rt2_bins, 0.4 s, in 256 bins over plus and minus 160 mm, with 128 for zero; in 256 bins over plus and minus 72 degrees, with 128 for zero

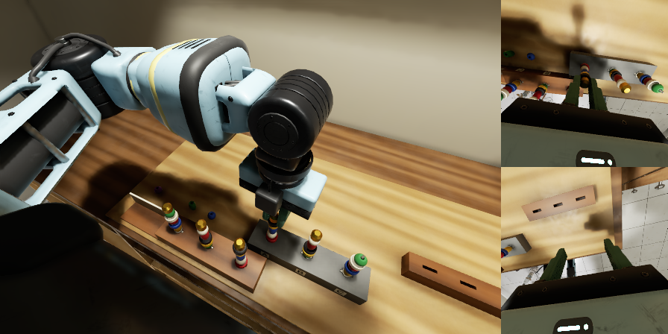R 389 -318 962, 0 0 -100, -1 -100 0, 70. L 390 83 933, 1 0 -100, -9 -100 0, 17. Base. Camera 199 35 1268, 61 30 -74, 45 -90 0

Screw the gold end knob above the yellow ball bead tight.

0 128 128 128 128 128 128 92 128 128 128 129 129 37 255 128 128 128
